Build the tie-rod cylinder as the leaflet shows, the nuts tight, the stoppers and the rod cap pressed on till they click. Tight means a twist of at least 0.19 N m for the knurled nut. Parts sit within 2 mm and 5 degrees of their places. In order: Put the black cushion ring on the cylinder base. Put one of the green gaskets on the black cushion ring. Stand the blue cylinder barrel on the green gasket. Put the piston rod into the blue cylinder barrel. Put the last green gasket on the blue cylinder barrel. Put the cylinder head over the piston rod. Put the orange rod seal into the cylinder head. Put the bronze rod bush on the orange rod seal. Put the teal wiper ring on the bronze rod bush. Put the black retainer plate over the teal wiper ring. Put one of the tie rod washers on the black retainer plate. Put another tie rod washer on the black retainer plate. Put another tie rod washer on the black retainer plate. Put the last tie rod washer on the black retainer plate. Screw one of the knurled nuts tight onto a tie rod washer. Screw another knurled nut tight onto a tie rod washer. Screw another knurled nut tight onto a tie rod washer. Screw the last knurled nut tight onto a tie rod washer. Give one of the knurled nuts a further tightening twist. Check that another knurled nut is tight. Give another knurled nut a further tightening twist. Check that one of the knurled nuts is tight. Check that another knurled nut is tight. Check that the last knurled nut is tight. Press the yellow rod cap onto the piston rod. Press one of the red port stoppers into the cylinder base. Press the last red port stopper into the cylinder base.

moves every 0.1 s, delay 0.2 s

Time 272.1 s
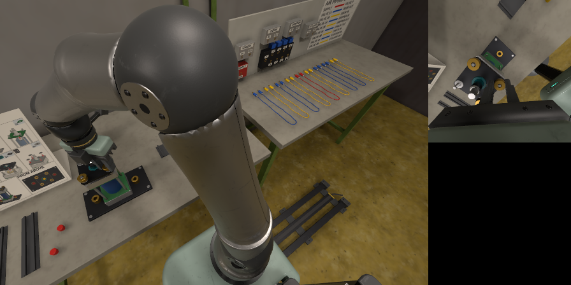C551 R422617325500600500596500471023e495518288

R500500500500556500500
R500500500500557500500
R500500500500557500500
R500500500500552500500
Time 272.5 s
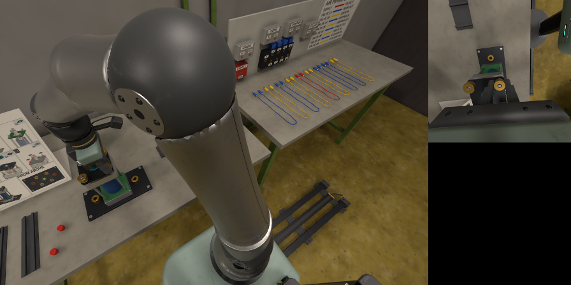C551 R422617325500600500541500409023e494518286

R500500500500532500500
hold
R500500500500502501500
hold
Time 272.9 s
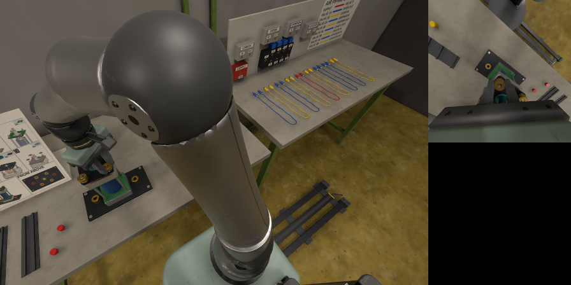C551 R423617325500600500472500404023e493518285

R500500500500500500500
hold
R500500500500500500515
R500500500500500500509
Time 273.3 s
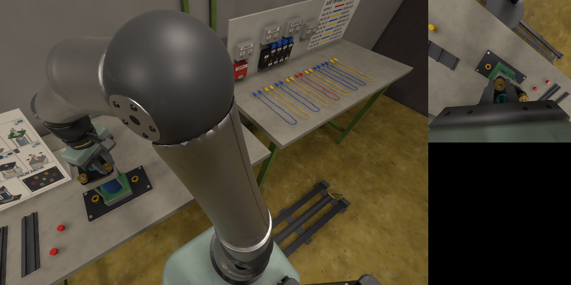C551 R422617325500600500470500405023e494518285

hold
hold
R500500500500496500500
R500500500500476500500
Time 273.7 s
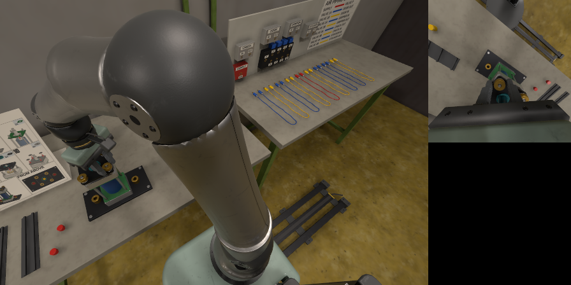C551 R422617325500600500470500405032e494518285

R500500500500455500500
R500500500500445500500
R500500500500444500500
R500500500500444500500
